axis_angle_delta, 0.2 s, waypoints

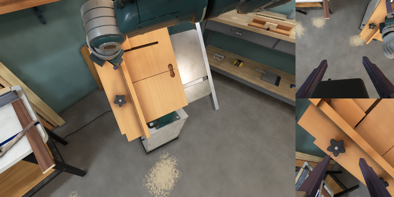R 487 -233 1228, 65 -27 -71, -75 -34 -56, 66. L 349 -2 1491, 0 0 -100, 0 -100 0, 80. Camera 149 -57 1477, 40 -46 -79, -76 -66 0

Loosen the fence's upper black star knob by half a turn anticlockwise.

right position: 2.4 -1.0 1.1; rotation: 0.65 -0.28 -0.70 30.5
left position: 0.0 0.0 0.0
